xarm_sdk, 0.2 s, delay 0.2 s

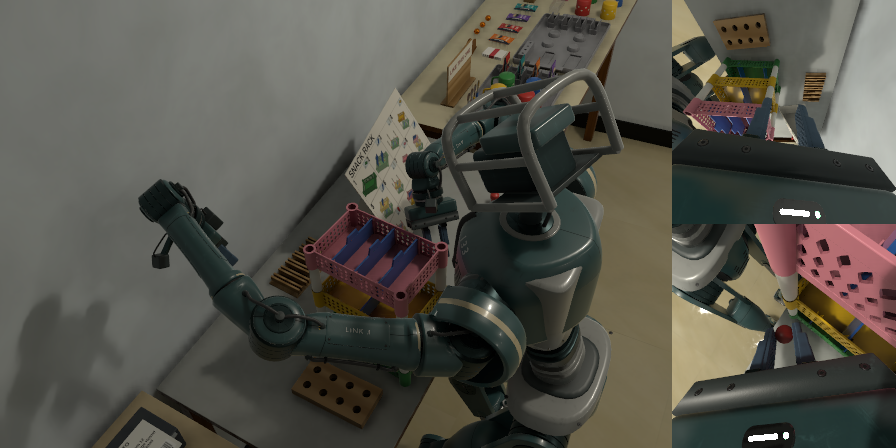R 242 -97 230, -37 37 -85, 71 71 0, 23. L 548 245 419, -12 -35 -93, 95 -32 0, 34. Base. Camera -150 789 1291, 43 -57 -70, -85 -52 -10
right.set_servo_cartesian([242.4, -97.5, 229.7, 179.8, -31.6, 135.0])
right.set_gripper_position(181)
left.set_servo_cartesian([547.6, 245.1, 418.8, -180.0, 21.8, 71.1])
left.set_gripper_position(261)
base.move(0.0, 0.0, 0.0)

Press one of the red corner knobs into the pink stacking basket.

right.set_servo_cartesian([241.1, -95.9, 330.9, 180.4, -31.6, 139.4])
right.set_gripper_position(2)
left.set_servo_cartesian([547.8, 245.3, 418.9, -180.0, 21.8, 71.1])
